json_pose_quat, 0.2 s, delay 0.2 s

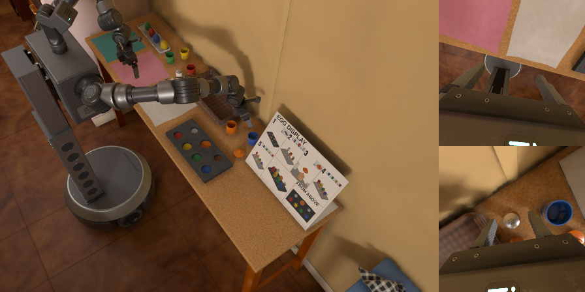R 649 -549 66, 32 -11 -94, -35 -94 0, 67. L 314 -45 202, 0 0 -100, 0 -100 0, 110. Camera -174 -1389 1486, 35 46 -82, 80 -60 1
{"right": {"position": [0.649, -0.549, 0.066], "rotation": [0.028, 0.969, -0.173, 0.171], "gripper": 0.067}, "left": {"position": [0.314, -0.045, 0.202], "rotation": [0.000, -1.000, -0.001, 0.001], "gripper": 0.110}}

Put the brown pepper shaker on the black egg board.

{"right": {"position": [0.657, -0.552, 0.036], "rotation": [0.028, 0.969, -0.172, 0.174]}, "left": {"position": [0.313, -0.044, 0.203]}}
